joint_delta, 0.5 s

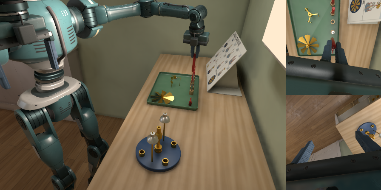R joints 129 56 -100 115 -61 101 -120, 361 -229 404, 0 0 -100, 0 100 0, 110. L joints 99 62 -99 76 81 -94 -71, 501 498 248, -3 25 -97, 99 12 0, 11. Torso joints 493. Base. Camera 815 -423 598, -48 70 -53, 83 56 -1

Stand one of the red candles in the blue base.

L479405493585506539495489 B500500500
